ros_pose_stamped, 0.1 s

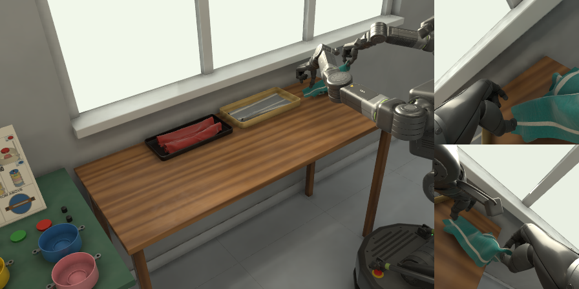R 667 -186 137, 15 1 -99, 99 0 15, 0, tips 16 39 123, 16 54 124, 7 46 63, -10 43 56, -22 42 51. L 763 -17 54, 5 0 -100, -100 0 -5, 29, tips 15 -16 124, 15 -77 126, 6 -44 74, -10 -41 66, -21 -39 59. Base. Camera -550 1330 937, 71 -44 -55, -56 -83 -6
right_pose: {position: {x: 0.6673, y: -0.1863, z: 0.1375}, orientation: {x: 0.706, y: 0.704, z: 0.054, w: 0.050}}
right_gripper: {position: 0.0000}
right_thumb: {thumb_x: 0.0162, thumb_y: 0.0388, thumb_z: 0.1226}
right_index: {index_x: 0.0165, index_y: 0.0545, index_z: 0.1239}
right_middle: {middle_x: 0.0068, middle_y: 0.0456, middle_z: 0.0626}
right_ring: {ring_x: -0.0100, ring_y: 0.0428, ring_z: 0.0563}
right_little: {little_x: -0.0222, little_y: 0.0415, little_z: 0.0508}
left_pose: {position: {x: 0.7631, y: -0.0168, z: 0.0540}, orientation: {x: -0.707, y: 0.707, z: -0.019, w: 0.019}}
left_gripper: {position: 0.0291}
left_thumb: {thumb_x: 0.0147, thumb_y: -0.0163, thumb_z: 0.1242}
left_index: {index_x: 0.0150, index_y: -0.0773, index_z: 0.1257}
left_middle: {middle_x: 0.0065, middle_y: -0.0435, middle_z: 0.0740}
left_ring: {ring_x: -0.0099, ring_y: -0.0406, ring_z: 0.0659}
left_little: {little_x: -0.0213, little_y: -0.0388, little_z: 0.0592}
base: {forward: 0.0000, left: 0.0000, turn_left: 0.000}

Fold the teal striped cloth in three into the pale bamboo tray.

right_pose: {position: {x: 0.6674, y: -0.1865, z: 0.1374}, orientation: {x: 0.706, y: 0.704, z: 0.054, w: 0.051}}
right_thumb: {thumb_x: 0.0158, thumb_y: 0.0448, thumb_z: 0.1206}
right_index: {index_x: 0.0174, index_y: 0.0486, index_z: 0.1218}
right_middle: {middle_x: 0.0068, middle_y: 0.0451, middle_z: 0.0629}
right_ring: {ring_x: -0.0101, ring_y: 0.0429, ring_z: 0.0562}
right_little: {little_x: -0.0219, little_y: 0.0415, little_z: 0.0507}
left_pose: {position: {x: 0.7631, y: -0.0174, z: 0.0517}, orientation: {x: -0.707, y: 0.707, z: -0.016, w: 0.016}}
left_gripper: {position: 0.0294}
left_thumb: {thumb_x: 0.0148, thumb_y: -0.0165, thumb_z: 0.1242}
left_index: {index_x: 0.0150, index_y: -0.0775, index_z: 0.1257}
left_middle: {middle_x: 0.0065, middle_y: -0.0435, middle_z: 0.0741}
left_ring: {ring_x: -0.0100, ring_y: -0.0407, ring_z: 0.0655}
left_little: {little_x: -0.0211, little_y: -0.0388, little_z: 0.0592}
